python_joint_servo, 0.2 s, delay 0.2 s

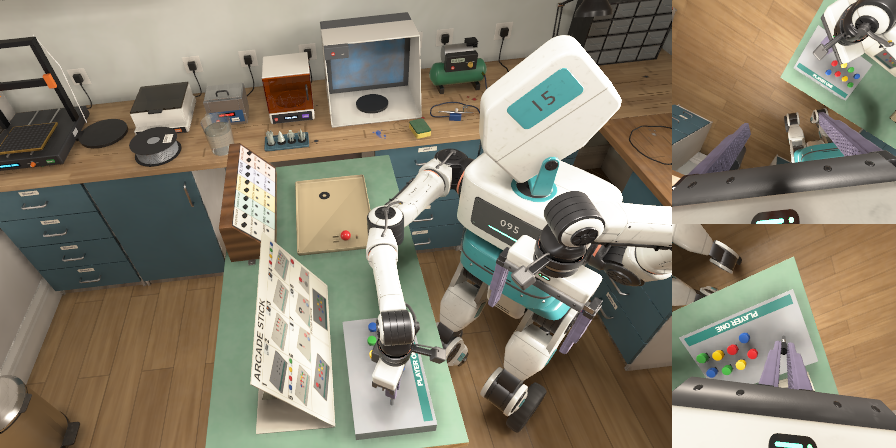R joints 96 -3 -84 46 -91 98 -62, 568 5 945, 0 0 -100, 94 35 0, 12. L joints 157 23 -128 76 -33 104 -141, 404 176 1224, 0 0 -100, 0 -100 0, 128. Torso joints 305. Base. Camera 924 288 1951, -45 -53 -72, -71 70 -7
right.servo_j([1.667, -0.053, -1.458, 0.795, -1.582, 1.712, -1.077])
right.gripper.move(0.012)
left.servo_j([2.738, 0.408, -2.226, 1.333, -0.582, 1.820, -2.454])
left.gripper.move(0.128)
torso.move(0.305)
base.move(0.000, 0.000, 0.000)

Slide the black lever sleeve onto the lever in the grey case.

right.servo_j([1.646, -0.047, -1.467, 0.811, -1.589, 1.693, -1.070])
right.gripper.move(0.000)
